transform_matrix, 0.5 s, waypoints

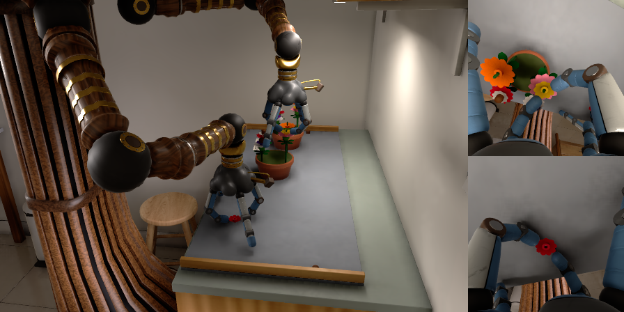R 464 -173 855, 0 0 -100, -89 -45 0, 36, tips 0 -29 163, 146 0 158, 0 27 163, -142 0 161. L 602 98 1026, 0 0 -100, 90 -43 0, 28, tips 0 24 163, 131 0 168, 0 -24 163, -131 0 168. Base. Camera 631 -1174 1511, -15 90 -41, 99 15 -3
right matrix: 0.450 -0.893 0.001 0.464 -0.893 -0.450 0.001 -0.173 -0.001 -0.002 -1.000 0.855; gripper: 0.036; thumb: 0.000 -0.029 0.163; index: 0.146 0.000 0.158; middle: 0.000 0.027 0.163; ring: -0.142 0.000 0.161
left matrix: 0.434 0.901 0.000 0.602 0.901 -0.434 0.002 0.098 0.002 -0.001 -1.000 1.026; gripper: 0.028; thumb: 0.000 0.024 0.163; index: 0.131 0.000 0.168; middle: 0.000 -0.024 0.163; ring: -0.131 0.000 0.168
base: 0.000 0.000 0.000

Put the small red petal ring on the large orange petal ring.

right matrix: 0.450 -0.893 0.001 0.464 -0.893 -0.450 0.000 -0.174 0.000 -0.001 -1.000 0.855; gripper: 0.013; thumb: 0.000 -0.023 0.161; index: 0.143 0.000 0.160; middle: 0.000 0.019 0.160; ring: -0.143 0.000 0.160
left matrix: 0.373 0.928 0.000 0.597 0.928 -0.373 0.002 0.121 0.002 -0.001 -1.000 1.059; gripper: 0.043; thumb: 0.000 0.031 0.163; index: 0.142 0.000 0.161; middle: 0.000 -0.032 0.163; ring: -0.143 0.000 0.159
